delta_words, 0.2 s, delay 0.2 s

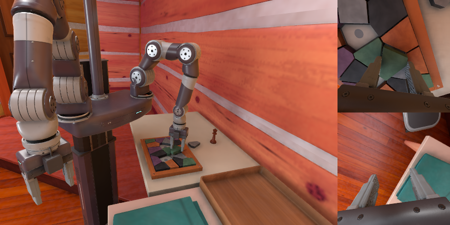R -268 363 349, -1 100 1, 60 0 80, 65. L 78 552 852, 0 100 0, 94 0 -33, 50. Base. Camera 614, 2 38 93, 100 -5 0

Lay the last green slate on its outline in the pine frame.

R right 0 tipaway 0 L left 2 down 3 tipaway 0 close 8 B500500500
